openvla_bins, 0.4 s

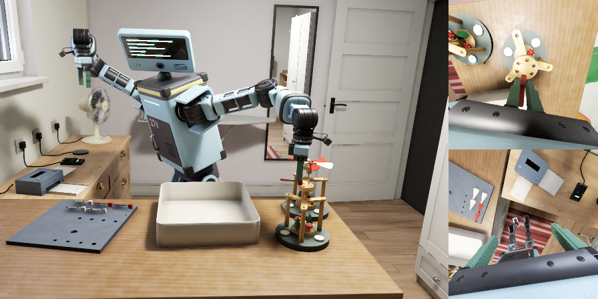R -647 -305 1685, -3 96 27, -58 -24 78, 110. L 267 94 1292, -3 96 27, -26 25 -93, 14. Base. Camera 666, 3 -96 -27

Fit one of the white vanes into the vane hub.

128 128 128 128 128 128 255 83 108 130 128 126 128 62 128 128 128
